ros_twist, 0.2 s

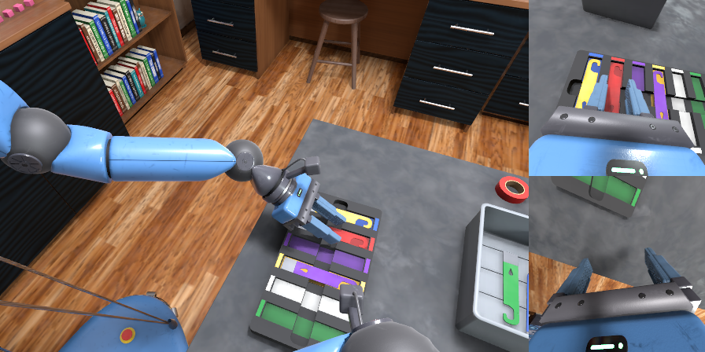R 468 -315 124, 0 0 -100, 96 -28 0, 94. L 634 -70 39, 55 -62 -56, -75 -67 0, 33. Camera 381 -310 616, 26 57 -78, 89 -45 -3

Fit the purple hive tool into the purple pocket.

right_twist: {linear: {x: 0.000, y: 0.000, z: 0.000}, angular: {x: 0.00, y: 0.00, z: 0.00}}
right_gripper: {position: 0.094}
left_twist: {linear: {x: -0.064, y: -0.061, z: 0.073}, angular: {x: 0.00, y: 0.00, z: 0.00}}
left_gripper: {position: 0.033}
